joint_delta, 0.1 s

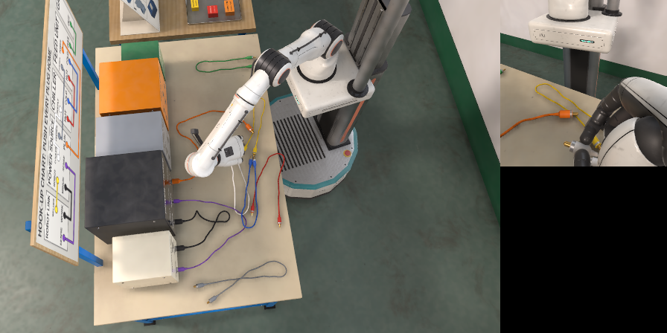R joints -29 59 64 -136 -131 89, 529 184 102, -1 -52 -85, -100 3 -1, 0, tips 24 51 155, 26 80 157, 9 64 89, -15 61 80, -31 59 72. Torso joints 585. Base. Camera 721 908 1683, -15 -35 -93, -94 33 3

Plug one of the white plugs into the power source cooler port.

R552507475601462611500t503519490i504482489m500500500r500500500l501499501 B500500500
